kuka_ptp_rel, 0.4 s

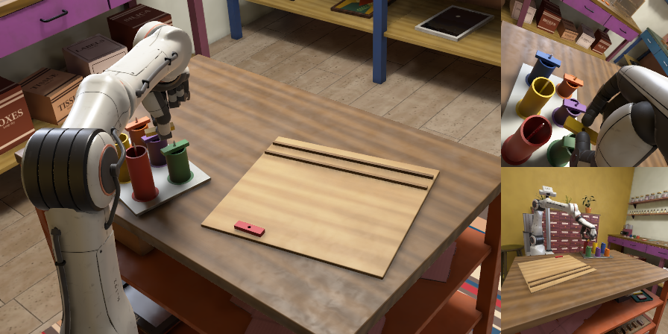R joints -26 4 97 9 51 -50, 562 327 142, 5 4 -100, 63 78 6, 3, tips 24 48 154, 26 82 157, 9 64 89, -14 61 79, -31 60 72. Torso joints 351. Base. Camera -312 -599 902, 64 51 -57, 57 -82 -10

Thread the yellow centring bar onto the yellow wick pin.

PTP_REL {A1 -5.69, A2 6.92, A3 -10.67, A4 1.63, A5 9.17, A6 -11.64}
GRIP(0.0)
